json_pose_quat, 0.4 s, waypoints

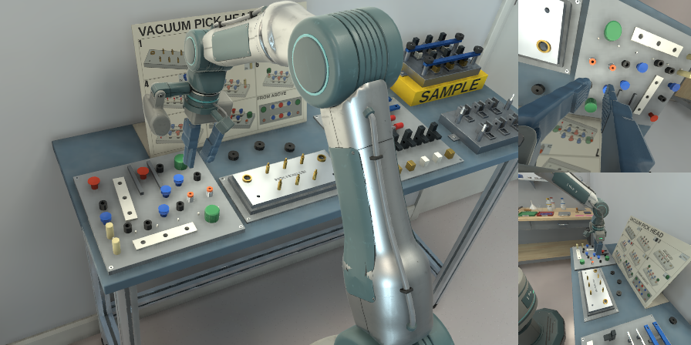R 597 32 83, 0 12 -99, 4 99 12, 24. Camera -151 403 824, 60 -44 -67, -51 -86 11
{"arm": {"position": [0.597, 0.032, 0.083], "rotation": [0.003, -0.022, -0.998, -0.062], "gripper": 0.024}}

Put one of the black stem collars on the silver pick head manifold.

{"arm": {"position": [0.616, 0.013, 0.051], "rotation": [-0.005, -0.029, -0.996, -0.086]}}
